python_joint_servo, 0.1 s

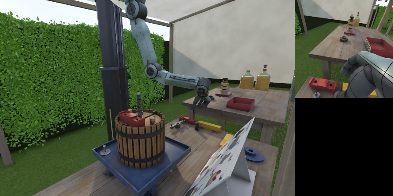R joints 17 12 72 43 -92 -59, 498 36 170, -36 29 -89, 65 76 -2, 54, tips 20 20 148, 31 93 150, 8 93 150, -13 48 79. Torso joints 777. Base. Camera 412 -1020 519, -25 93 -26, 97 25 -3
arm.servo_j([0.300, 0.210, 1.248, 0.758, -1.600, -1.035])
arm.gripper.move(0.054)
arm.move_thumb(0.020, 0.020, 0.148)
arm.move_index(0.031, 0.093, 0.150)
arm.move_middle(0.008, 0.093, 0.150)
arm.move_ring(-0.013, 0.048, 0.079)
torso.move(0.777)
base.move(0.000, 0.000, 0.000)

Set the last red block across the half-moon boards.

arm.servo_j([0.222, 0.295, 1.061, 0.782, -1.563, -1.114])
arm.move_ring(-0.013, 0.049, 0.079)
